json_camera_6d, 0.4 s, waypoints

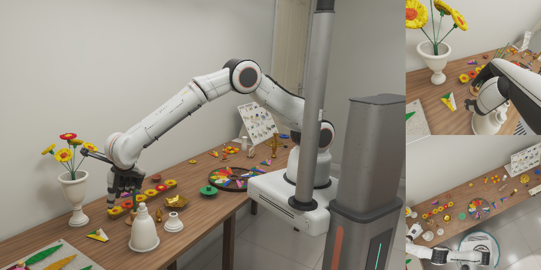R -312 225 1071, -29 90 31, 8 -30 95, 28, tips 21 32 176, 21 101 178, 9 62 105, -14 57 93, -30 56 85. Base. Camera 681, 1 -96 -29
{"arm": {"position": [-0.312, 0.225, 1.071], "rotation": [-0.954, -0.300, -0.017, 0.079, -0.303, 0.950], "gripper": 0.028, "thumb": [0.021, 0.032, 0.176], "index": [0.021, 0.101, 0.178], "middle": [0.009, 0.062, 0.105], "ring": [-0.014, 0.057, 0.093], "little": [-0.030, 0.056, 0.085]}, "base": [0.000, 0.000, 0.000]}

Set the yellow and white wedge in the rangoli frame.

{"arm": {"position": [-0.358, 0.295, 1.107], "rotation": [-0.973, -0.203, -0.108, -0.047, -0.283, 0.958], "gripper": 0.027, "thumb": [0.021, 0.032, 0.176], "index": [0.021, 0.100, 0.178], "middle": [0.008, 0.062, 0.106], "ring": [-0.014, 0.057, 0.093], "little": [-0.030, 0.056, 0.085]}, "base": [0.000, 0.000, 0.000]}
